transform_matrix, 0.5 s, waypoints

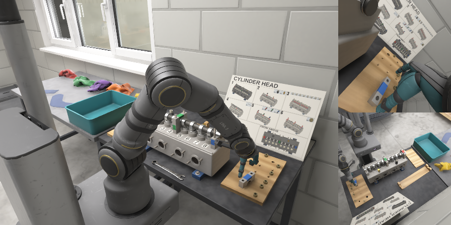R 433 -206 861, 0 0 -100, 99 -14 0, 61, tips 13 -10 103, 13 89 104, 6 37 62. Base. Camera -247 -466 1433, 66 61 -44, 66 -75 -5
matrix: 0.141 0.990 0.000 0.433 0.990 -0.141 0.004 -0.206 0.004 0.000 -1.000 0.861; gripper: 0.061; thumb: 0.013 -0.010 0.103; index: 0.013 0.089 0.104; middle: 0.006 0.037 0.062
base: 0.000 0.000 0.000

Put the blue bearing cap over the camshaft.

matrix: 0.141 0.990 0.000 0.433 0.990 -0.141 0.002 -0.205 0.002 -0.001 -1.000 0.814
